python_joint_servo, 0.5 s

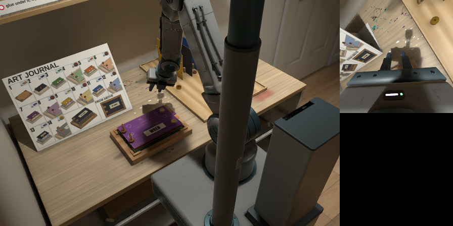R joints -4 27 -13 131 -54 -15 -100, 546 -35 110, 52 5 -85, -40 -86 -30, 28. Torso joints 554. Base. Camera -352 448 863, 64 -39 -66, -56 -83 -5
arm.servo_j([-0.073, 0.470, -0.226, 2.286, -0.942, -0.258, -1.747])
arm.gripper.move(0.028)
torso.move(0.554)
base.move(0.000, 0.000, 0.000)

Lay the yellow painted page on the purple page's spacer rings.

arm.servo_j([0.068, 0.667, -0.408, 2.244, -0.861, -0.831, -2.158])
